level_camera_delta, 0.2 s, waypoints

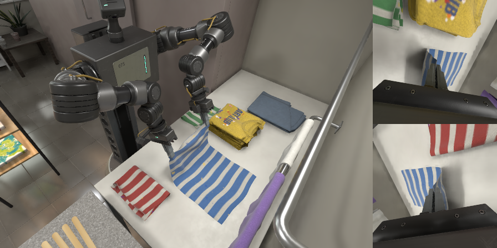R -37 674 478, 35 90 -26, -72 44 54, 3. L 122 675 667, 33 90 -29, 68 -44 -59, 2. Base. Camera 1649, 3 72 70, 100 -4 0

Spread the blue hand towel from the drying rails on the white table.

R480526516505501507497 L481525516506499506499 B500500500
